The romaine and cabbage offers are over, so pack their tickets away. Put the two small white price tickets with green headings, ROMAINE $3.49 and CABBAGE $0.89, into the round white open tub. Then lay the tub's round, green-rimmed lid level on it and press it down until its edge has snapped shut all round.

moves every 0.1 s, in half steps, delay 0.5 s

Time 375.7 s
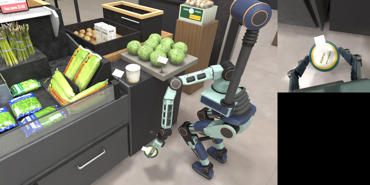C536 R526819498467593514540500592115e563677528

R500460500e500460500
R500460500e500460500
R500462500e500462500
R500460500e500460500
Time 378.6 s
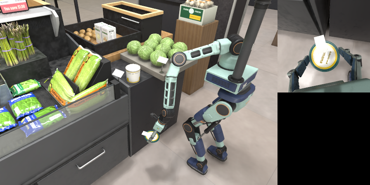C536 R526775498467593514539500592115e563633529

R501406517
R501404517501502497500
R503404516
R504402518
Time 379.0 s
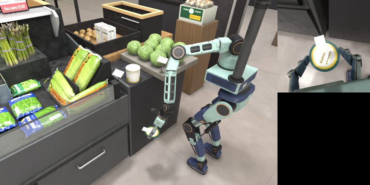C536 R526762501467593514539500592115e561621533

R504402518500502500500
R503404516
R501404517
R501404517
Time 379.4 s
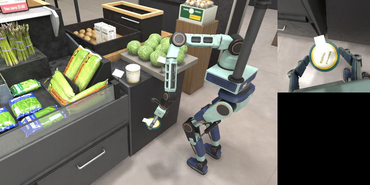C536 R527741504467593514540500592115e561601540

R500406515
R498408514
R498410514
R498410514
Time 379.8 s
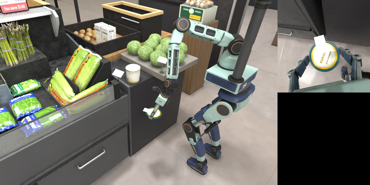C536 R528720508467593514540501592115e567582545

R497412512
R497412512
R498412514
R498412514
